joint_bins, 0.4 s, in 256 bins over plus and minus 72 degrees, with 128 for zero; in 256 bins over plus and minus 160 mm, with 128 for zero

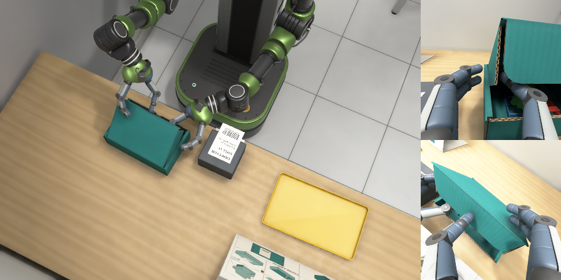R joints -1 13 115 50 -106 51, 612 -82 158, 71 34 -62, 61 -73 29, 59, tips 0 -39 146, 12 35 147, -12 39 147. L joints -10 -6 101 79 -40 13, 632 59 92, 99 -15 -6, -15 -99 -1, 30, tips 0 24 145, 12 -23 146, -12 -24 147. Torso joints 588. Base. Camera 1026 327 1489, -30 -12 -95, -43 90 2

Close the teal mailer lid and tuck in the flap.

128 128 126 127 127 122 116 128 128 128 128 128 128 128 128 128 127 110 149 121 127 138 61 128 128 128 128 128 128 128 128 128 128 128 128 128
